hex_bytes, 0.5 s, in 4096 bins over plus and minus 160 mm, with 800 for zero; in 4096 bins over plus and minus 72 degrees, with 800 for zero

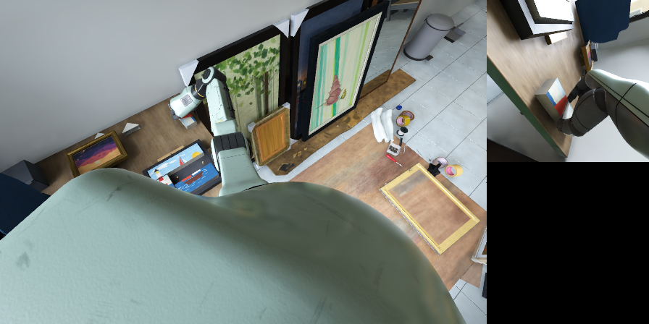R -276 766 617, -37 82 43, -77 -1 -64, 28, tips 19 23 149, 19 88 150, 8 52 89, -13 48 79. Base. Camera 799, 0 90 43, 100 0 0

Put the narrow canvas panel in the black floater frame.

7B0801790800800800E4480C8307EF8117D97F58018007B48008017C3800800800
